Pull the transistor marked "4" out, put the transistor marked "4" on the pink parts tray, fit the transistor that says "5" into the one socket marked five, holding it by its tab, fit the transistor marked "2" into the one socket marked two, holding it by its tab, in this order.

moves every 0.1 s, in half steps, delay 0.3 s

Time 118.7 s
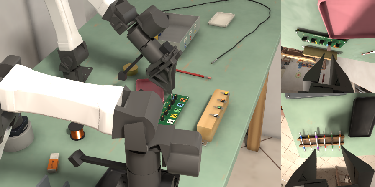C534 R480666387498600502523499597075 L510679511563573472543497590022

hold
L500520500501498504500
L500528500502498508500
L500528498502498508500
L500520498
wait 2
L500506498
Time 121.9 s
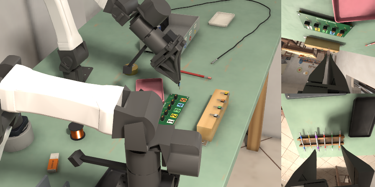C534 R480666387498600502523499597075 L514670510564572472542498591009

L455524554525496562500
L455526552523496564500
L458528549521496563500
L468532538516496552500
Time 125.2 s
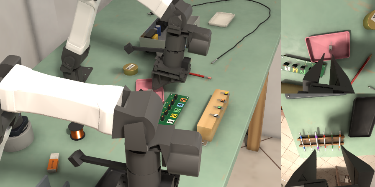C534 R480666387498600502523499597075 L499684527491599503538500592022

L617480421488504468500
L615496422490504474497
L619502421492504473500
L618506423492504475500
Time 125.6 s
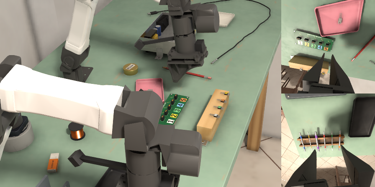C534 R480666387498600502523499597075 L520673515518598493541499591022

L596514434493504481500
L571524451495502489500
L539530472
L518530488502500500500
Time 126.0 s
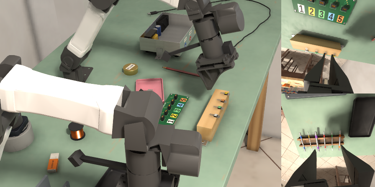C534 R480666387498600502523499597075 L541673500533593486543498590019

L507522494502500501500
hold
hold
hold
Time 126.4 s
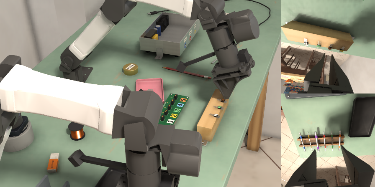C534 R480666387498600502523499597075 L547677496535592485544498590019

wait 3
L502520500503504503500
L499532504505506505500
L497532503506506507500
L497526503
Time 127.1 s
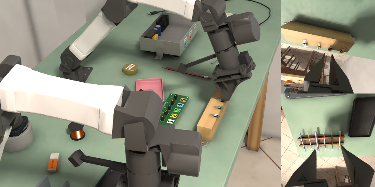C534 R480666387498600502523499597075 L548678496534593485545498590019

hold
L498518500503502503500
hold
hold
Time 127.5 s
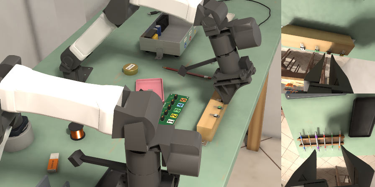C534 R480666387498600502523499597075 L548681497533593486546497589019

hold
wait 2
L498512500502502501489
hold
hold
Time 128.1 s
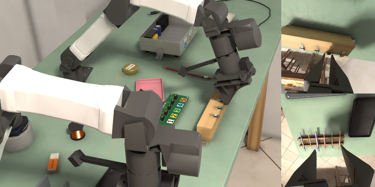C534 R480666387498600502523499597075 L548681497532594486547497588019

L499512502
hold
L499512502502502501497
L499510502502502501505
hold
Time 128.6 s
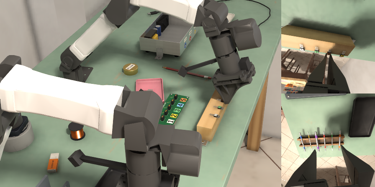C534 R480666387498600502523499597075 L548681497532594486547497588009

hold
L500484502498496499500
L501458506495484495500
L497448515492454500500
L496446528488422503500
L498450537488406503500
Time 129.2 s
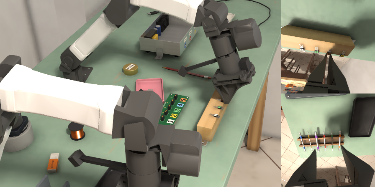C534 R480666387498600502523499597075 L548681497532594486545497589009

L497462542491400504500
L496472544493398504500
L496478542496400501500
L494484543498400499500
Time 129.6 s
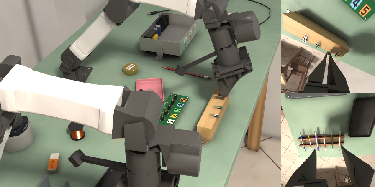C534 R480666387498600502523499597075 L546676502531595498495504600009

L490488545499398496500
L487492548503400493500
L486496546506402490500
L487500540508418490500
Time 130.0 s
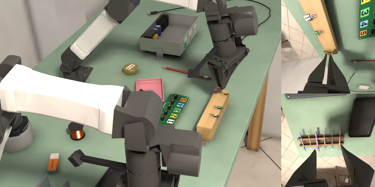C534 R480666387498600502523499597075 L545675509525596514433506574009

L487504534508438492500
L490508527506462499500
L494508518504480501500
L496506511
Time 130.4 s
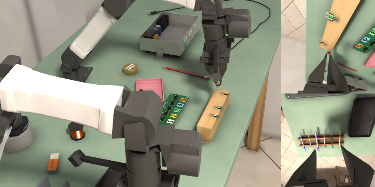C534 R480666387498600502523499597075 L543677516516594530403509522009

hold
L496506507
hold
hold
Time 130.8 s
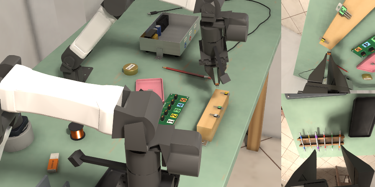C534 R480666387498600502523499597075 L542678517513594532401510510009

hold
hold
L496520501501498506500
L495532495500498508500
L497534497500496508500
L498526499499496506500
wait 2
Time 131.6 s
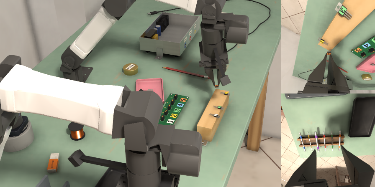C534 R480666387498600502523499597075 L541681517510594532401507510009

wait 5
L499512496
L501508494497498503500
hold
hold
L499508496
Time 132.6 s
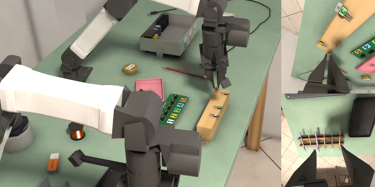C534 R480666387498600502523499597075 L541681517509594532401507509009

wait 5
L500508498500498500514
hold
hold
hold
L500506500500500502500
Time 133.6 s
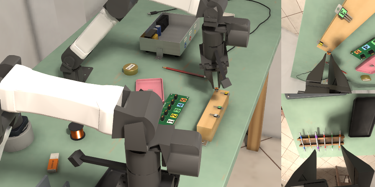C534 R480666387498600502523499597075 L541682516510594532401507509023

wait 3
L503482505495500495500
L505462513487502489500
L505454513467508481500
L505456513447516475497
L505466511437524469500
L503476505436530466500
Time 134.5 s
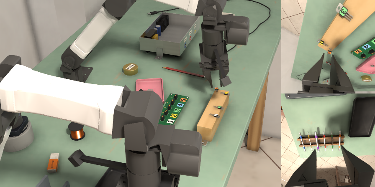C534 R480666387498600502523499597075 L542679518513595527401510510023

L500488500439536461500
L498492499445538457500
L496494499451540450500
L498492500458542444497
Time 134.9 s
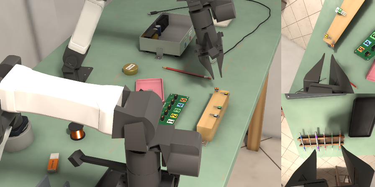C534 R480666387498600502523499597075 L543675520533593483408535516020

L499492502463544439500
L499494502466544436500
L498508500472546435500
L494524499477544438500
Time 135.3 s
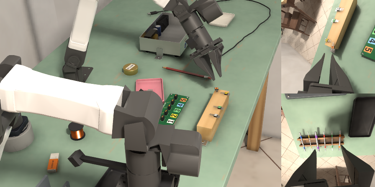C534 R480666387498600502523499597075 L543676519550567445431569523017

L491534496484538448500
L488536494489528463500
L490534494493516481500
L490532494495508497500
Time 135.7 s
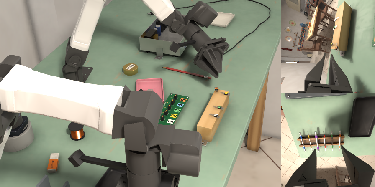C534 R480666387498600502523499597075 L544675519552531420478595522017

hold
L494516499
hold
hold
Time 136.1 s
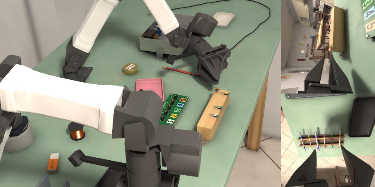C534 R480666387498600502523499597075 L543680518547522414491598520017

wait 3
L493512487499504502500
L492514475498506500500
L492514475
L493512481499504502500
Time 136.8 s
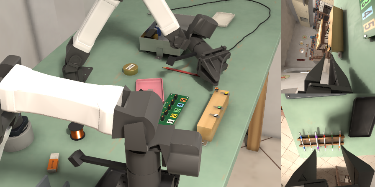C534 R480666387498600502523499597075 L543680517546522414491598520017

L493512489
L496512493499502502500
hold
hold
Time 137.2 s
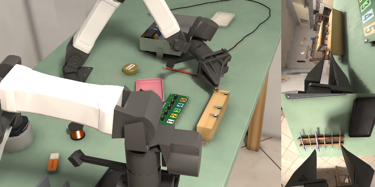C534 R480666387498600502523499597075 L542681514545521413493598520017

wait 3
L498504499503502493500
L500502502505502486500
L500502500504502489500
hold
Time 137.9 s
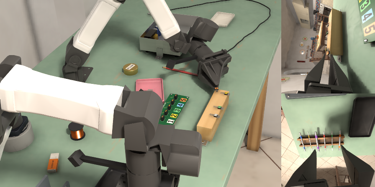C534 R480666387498600502523499597075 L542681514545521413493598520017

L498500499501502496500
hold
L497502497
hold
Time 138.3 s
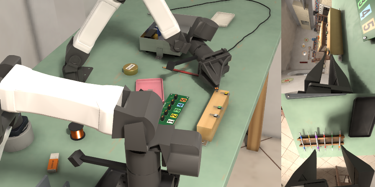C534 R480666387498600502523499597075 L543681515545520413498598522017

hold
hold
L500500500501502496500
hold
L500500498501502496500
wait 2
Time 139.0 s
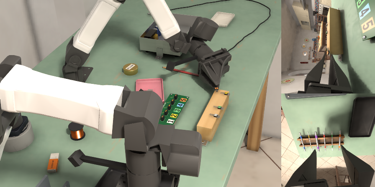C534 R480666387498600502523499597075 L543681515546520413500597523017

hold
hold
hold
L500498498
hold
hold
hold
L500498500
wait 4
L500496500499502496483
hold
L499496496
hold
L500498500500500498500
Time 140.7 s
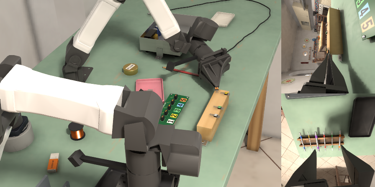C534 R480666387498600502523499597075 L543681515545520413501597523000

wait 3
L499476504501500494500
L498454511503496493500
L486444509507486513500
L474450512514472534500
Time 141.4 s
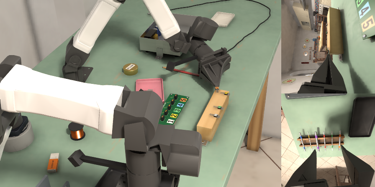C534 R480666387498600502523499597075 L543681515546520413502597523000

L463466511520464549500
L459482510525460556500
L453496503531462561500
L448500498535464560500
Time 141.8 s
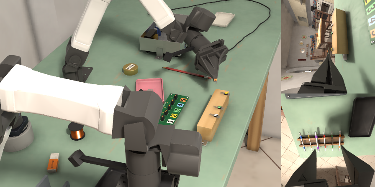C534 R480666387498600502523499597075 L540672516552531421486595528000

L450496497541464552500
L457488502545464543500
L462482503551468533500
L464484502554470530500
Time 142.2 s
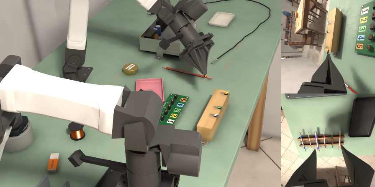C534 R480666387498600502523499597075 L531672517549567445442573537000

L461486501559474525500
L460490503564478520500
L462498503567482515500
L463510500567486513500
